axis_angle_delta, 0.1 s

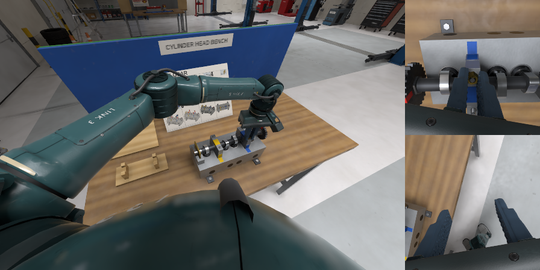R 376 -418 389, 28 -15 -95, -51 -86 -1, 58. L 487 -109 157, 0 0 -100, -29 96 0, 13. Base. Head 10 49. Camera 106 13 567, 65 12 -75, 18 -98 0

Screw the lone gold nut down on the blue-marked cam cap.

right position: 0.0 0.0 0.0
left position: 0.1 0.0 -0.1; gripper: 2.7
